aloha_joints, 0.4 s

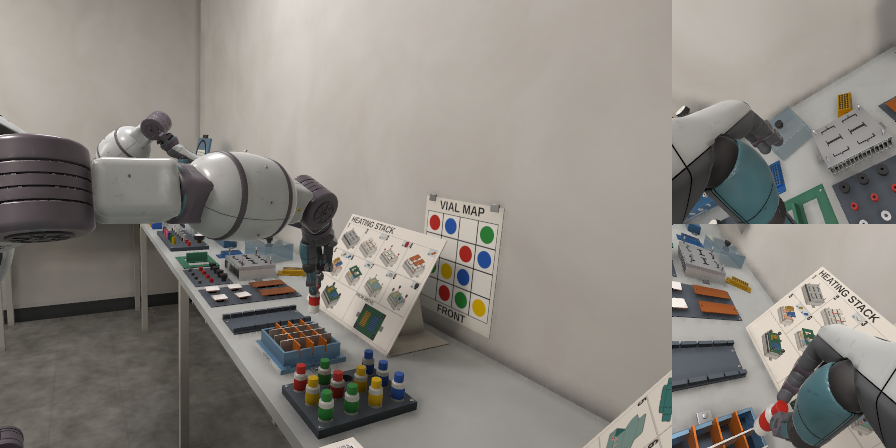R joints -4 115 38 92 132 -45 -32, 785 -425 153, 7 10 -99, 77 63 12, 3, tips 21 41 153, 24 73 154, 9 55 79. L joints 125 62 -54 110 75 -97 41, 716 339 287, 0 0 -100, -100 0 0, 119, tips 22 14 152, 30 -130 154, 6 -130 154. Torso joints 284. Base. Camera 268 -1270 458, 55 82 -16, 84 -55 5
[2.186, 1.088, -0.934, 1.917, 1.310, -1.701, 0.716, 1.00, 0.022, 0.014, 0.152, 0.030, -0.130, 0.154, 0.006, -0.130, 0.154, -0.074, 2.007, 0.661, 1.614, 2.303, -0.794, -0.557, 0.03, 0.021, 0.041, 0.153, 0.024, 0.073, 0.154, 0.009, 0.055, 0.079, 0.284, 0.000, 0.000, 0.000]

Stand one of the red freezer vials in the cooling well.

[2.186, 1.089, -0.933, 1.917, 1.311, -1.700, 0.716, 1.00, 0.022, 0.014, 0.152, 0.030, -0.130, 0.154, 0.006, -0.130, 0.154, -0.086, 2.034, 0.663, 1.642, 2.297, -0.749, -0.520, 0.00, 0.023, 0.051, 0.150, 0.026, 0.064, 0.152, 0.009, 0.055, 0.079, 0.284, 0.000, 0.000, 0.000]
